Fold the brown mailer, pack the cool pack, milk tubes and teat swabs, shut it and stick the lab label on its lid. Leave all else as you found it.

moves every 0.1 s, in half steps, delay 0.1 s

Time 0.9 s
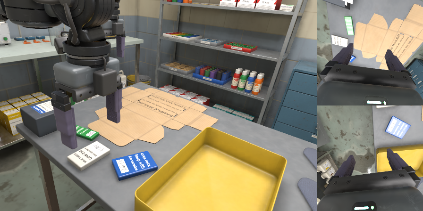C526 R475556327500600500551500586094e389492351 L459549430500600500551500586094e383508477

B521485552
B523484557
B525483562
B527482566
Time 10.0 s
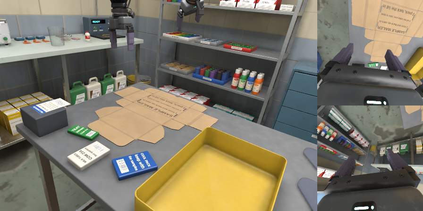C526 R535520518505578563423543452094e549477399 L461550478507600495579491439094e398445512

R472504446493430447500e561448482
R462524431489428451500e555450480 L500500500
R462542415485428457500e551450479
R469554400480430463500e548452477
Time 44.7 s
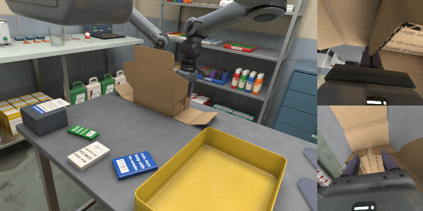C526 R533594455500600501439501421064e568493399 L480605479467582453582500443008e448499497

hold
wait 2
L500498500500500500522
L500496502502500498500
L503482508517498489500
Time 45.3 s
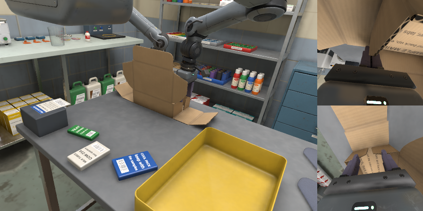C526 R533594455500600501439500421065e568493399 L480605479468582453582500443008e447499497

L507464516534498478500
L511442523544500471500
L512430525546500469500
L508430525540498473500
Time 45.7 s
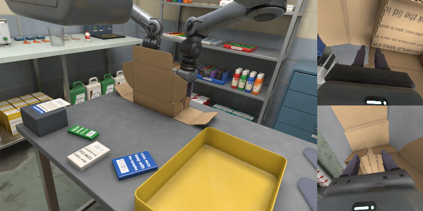C526 R533594455500600501439500421065e568493399 L482594484486597480582500443030e430486508

L498438526531490480470
L484450531523466489500
L468460536514440495500e441480514
L455472541508420497500e435488512
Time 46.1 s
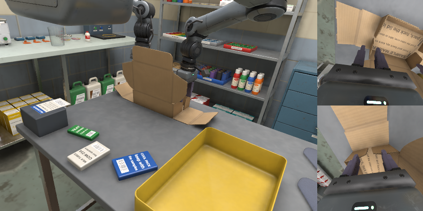C526 R533594455500600501439500421065e568493399 L479582491499600498594500466030e418479513

L445480544506408498500e427496509
L439492546502408500500e427504505
L435506544498412500500e426512501
L427524545496410498500e414516496
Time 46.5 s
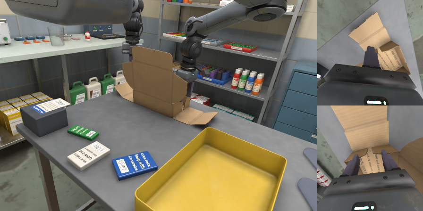C526 R533594455500600501439500421065e568493399 L468579500500600500597500525000e405479514

L423540545494408496500
L429550539492420493500
L444560530491442491500
L463572516489470489500
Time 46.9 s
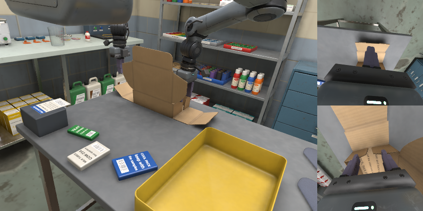C526 R533594455500600501439500421065e568493399 L452590510506600495560500580000e383485512

L480580505489490485500
L492574497489498481500
L501560492487500479500e483528489
L519542483487502479500e494520494
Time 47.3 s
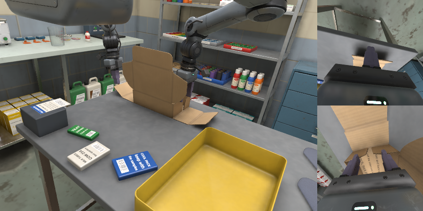C526 R533594455500600501439500421065e568493399 L449606510519597486556500583000e378493509

L536524474487502479500e502518496
L536502472489500481500
L528484478491500485500
L525472480495500492500
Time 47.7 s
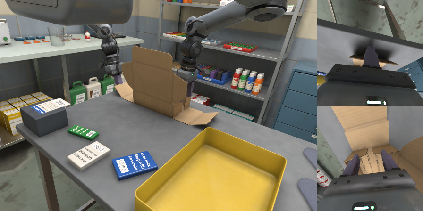C526 R533594455500600501439501421064e568493399 L456607505532592478557500582000e377495508

L528466478498500496500
L530460478
L530458478500500502500
L532458478504500506500
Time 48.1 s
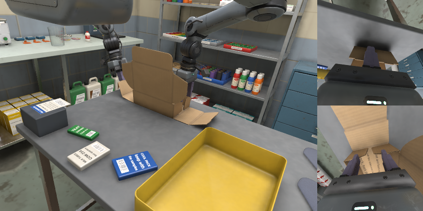C526 R533594455500600501439501421064e568493399 L461600501533592478557500582000e377494508

L536458476507502511500
L538460474513516511500
L540462475519536509516e565478518
L536470468526558508500e575470519
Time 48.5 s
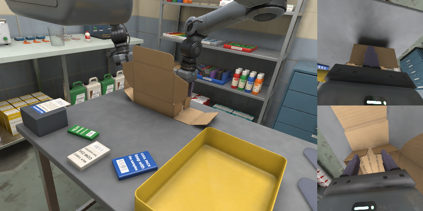C526 R533594455500600501439501421064e568493399 L469590495524596484567496574000e387489512

L528478468526570508500
L515490479516548505500
L505498492506518502500
hold
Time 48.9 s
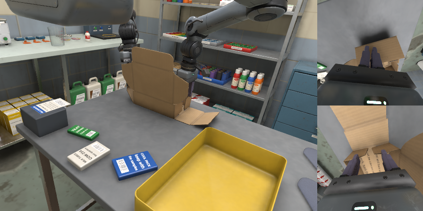C526 R533594455500600501439501421064e568493399 L473587490516598489588491547016e398486513

hold
hold
hold
R500510496 L497502492504532494540
R500512496498500500494 L495504484509564489540
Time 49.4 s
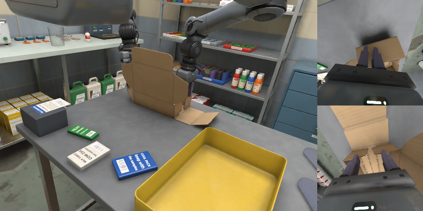C526 R533594455500600501439501421064e568493399 L473587490516598489592489538016e398486513

R500516496 L499508484511582483540
R498520496498500500490 L507512490511590479540e496494500
R498522496 L518516495512584477540
R498524494498500500486 L528520498510572477528
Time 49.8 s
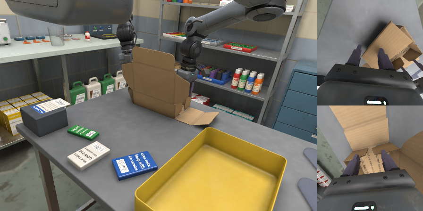C526 R533595455500600500439501420054e568493399 L475589488523596485593474476056e396485514

R498524496 L534522494507556482500
R498522496500500502500 L541520491507538490493
L539518485510522501500
R498522496 L533518482511508511500
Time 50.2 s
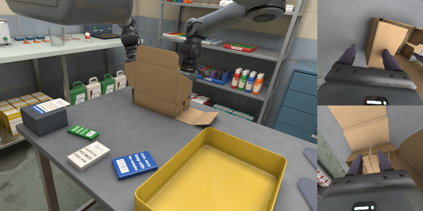C526 R533595455500600501439501421046e568494399 L484593486526595483579469447077e404487513

L525514482511502517500
L521510485511500519500
L511506493509498513500
hold
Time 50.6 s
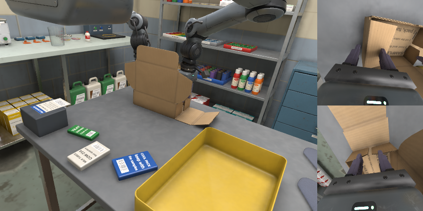C526 R533595455500600501439501421046e568494399 L489596483515598490581482445057e418488512

hold
hold
hold
L492504497499500518500e541490493
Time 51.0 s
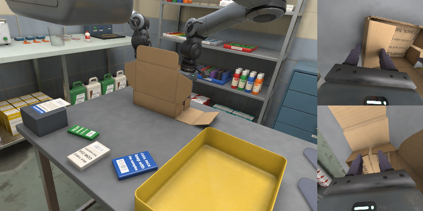C526 R533595455500600501439501421046e568494399 L488596483515598490582482445057e419488512

L486506493496500534492
L485510489489500537500
L479516489484500535500
L477524486472502530500
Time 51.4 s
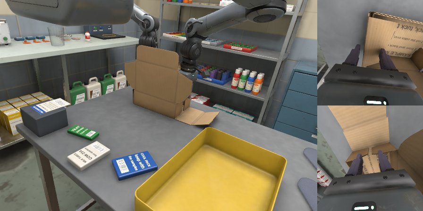C526 R533595455500600501439501421046e568494399 L485598482490598483584499446057e433488507

L475528484464502526500
L463536484466500528495
R498522494498500500511 L455546481474500534495
R495514488 L465540484487500539500
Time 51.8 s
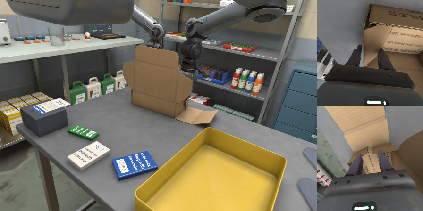C526 R534595456500600502439501420046e568494399 L481603479472587460584502446047e442495501

R495504490 L483520491499500538460
R495502490 L486514493502500526500
L494506496501500510500
hold
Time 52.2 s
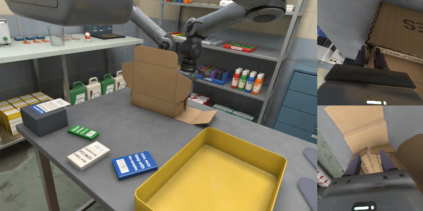C526 R533595455500600500440500420057e568494399 L479605479459581459583515447025e453499492

hold
L496508494496504496500
L499506492491504489500
L496504494489506485500
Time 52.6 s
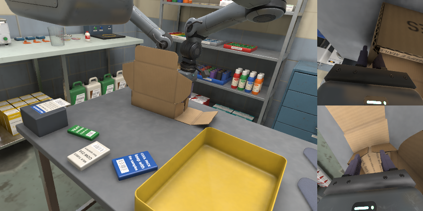C526 R533595455500600500440500420056e568494399 L480605478464582456585508448017e449499495

L498504494489506487500
L496502496494504494500
L496502496498504500500
hold
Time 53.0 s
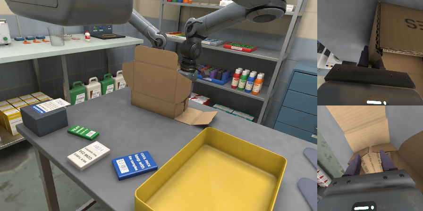C526 R533595455500600500440500420057e568494399 L480605478471582452585499447014e445499499

hold
L496510496498504502507
L496516496
L494524494
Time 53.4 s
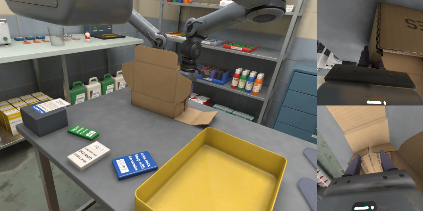C526 R533595455500600500440500420056e568494399 L480605478470582451585499447014e445499498

L493530491
L491534489500506502507
L491530487500504502507
L491526483
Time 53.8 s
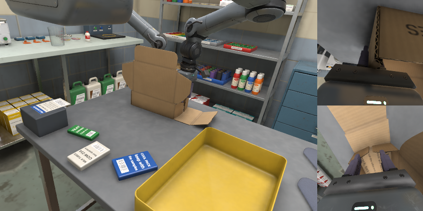C526 R533595455500600500439500420057e568494399 L480608478471584454584500446016e445501498

L489524481
hold
L489522481492502505500
hold
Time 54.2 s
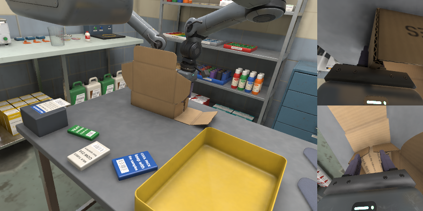C526 R533595455500600501439500420056e568494399 L480609478471584455584500446015e445501498

hold
hold
R497484488498486500500
R502468476498472500460
R535474454500478500460
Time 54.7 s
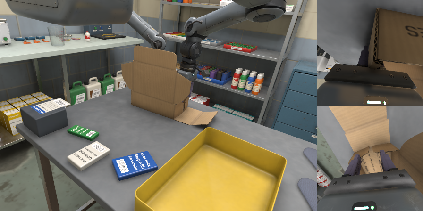C526 R533592454500600500445500416057e569491398 L480609478471585455584500446015e445501498

R575490433500492502460
R599500424e548478409
R605508429
R601528435498502500460
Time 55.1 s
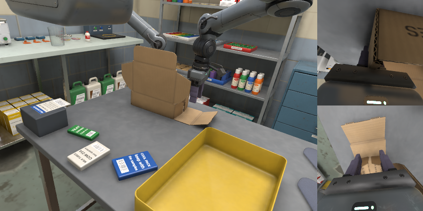C526 R549590441499600500451500413039e579487379 L480609478471585455584500446015e445501498

R590550444500502502468
R569568460507500513500
R548570477513500523500
R525544488511500517500
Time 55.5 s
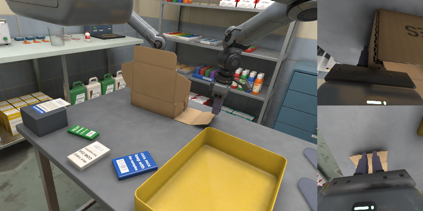C526 R567602432493600504451500413014e581493367 L480609478471585455584500446015e445501498

R506514494
hold
hold
hold
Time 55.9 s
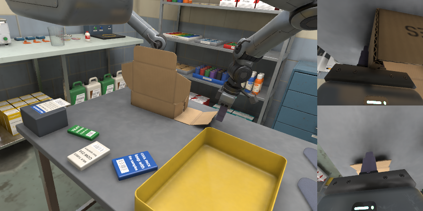C526 R568605432488599507451500413000e581494365 L480609478471585455584500446015e445501498

hold
hold
hold
R499502490
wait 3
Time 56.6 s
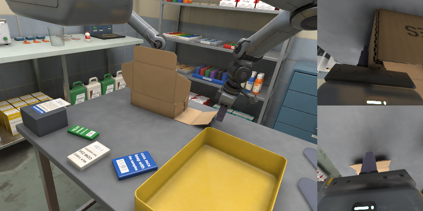C526 R568605431488599507451501413000e581494365 L480609478471585455584500446015e445501498

R492474499496500496540e501482512
R479450511493498489500e500472528
R452456531491498483500e492480558
R423482545489500483500
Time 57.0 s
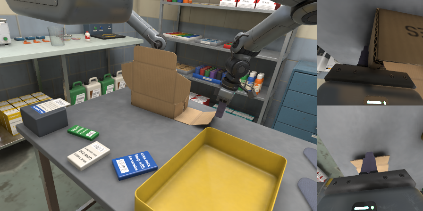C526 R565599434493600504451500413001e580490371 L480609478471585455584500446015e445501498

R406506550493500489500
R405522546
R413530538
R425528535
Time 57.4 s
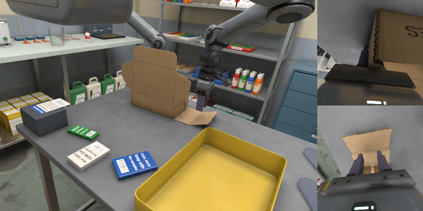C526 R546600446500600500451500413040e573495389 L480609478471585455584500446015e445501498

R440518526e469516548
R453508519500500500514e475506538
R461502517
R461502515500500500532
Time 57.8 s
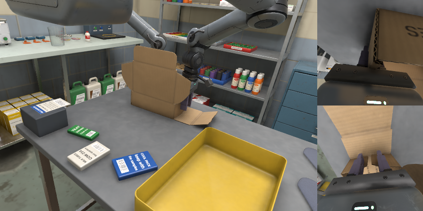C526 R534603453500600500451500413040e567498399 L480609478471585455584500446015e445501498

R459502515
R459500515500500500540
R461500515500500500538
R463496514
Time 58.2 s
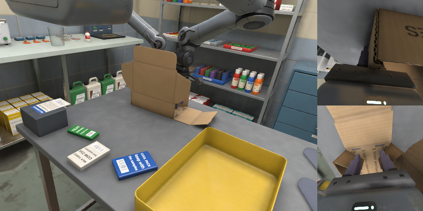C526 R525603457500600500451500413069e562500404 L480609478471585455584500446015e445501498

R476470504
R496442496498500500490
R525438484500500500460
R548454469500500500460e541462463
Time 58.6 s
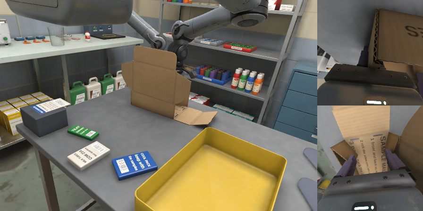C526 R522595459500600500451500413086e564495404 L480609478471585455584500446015e445501498

R573474451498500500460e548468445
R590490444498500500460e551478429
R596502438498500502460e549486419
R592506440500500502460e541488423
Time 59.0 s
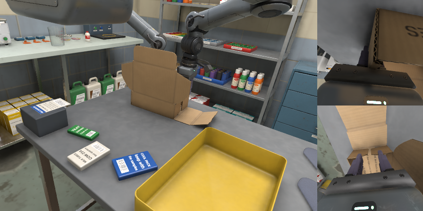C526 R538590450500600500451500413046e574490390 L480609478471585455584500446015e445501498

R590512442500500500460
R586518444500500500469
R582530443502500506500
R576544447505500512500
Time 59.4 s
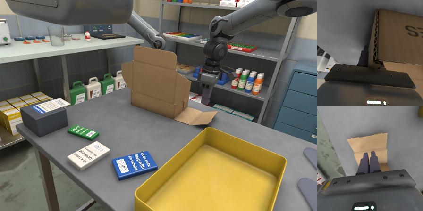C526 R558592438499600501451500413000e580489374 L480609478471585455584500446015e445501498

R557560458509500515500
R534568472509500515500
R515544485505500510500
R505514492
